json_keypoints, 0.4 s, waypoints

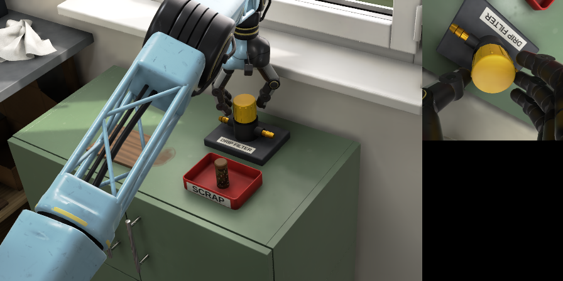R 929 261 914, -5 6 -100, -58 81 8, 57, tips 0 -41 175, 30 39 179, 0 39 178, -30 39 178. Camera -159 -536 1815, 61 51 -60, 58 -81 -9
{"arm": {"points": [934.8, 253.8, 1033.8, 951.5, 230.1, 911.2, 907.1, 292.3, 917.1], "thumb": [0.0, -41.1, 175.5], "index": [30.3, 39.4, 178.6], "middle": [0.0, 38.8, 178.2], "ring": [-30.3, 39.2, 178.0]}}

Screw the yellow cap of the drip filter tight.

{"arm": {"points": [934.8, 257.9, 1032.9, 954.3, 237.1, 910.1, 899.7, 291.4, 916.5], "thumb": [0.0, -40.8, 175.4], "index": [30.3, 40.1, 177.8], "middle": [0.0, 38.5, 177.8], "ring": [-30.3, 38.8, 178.7]}}
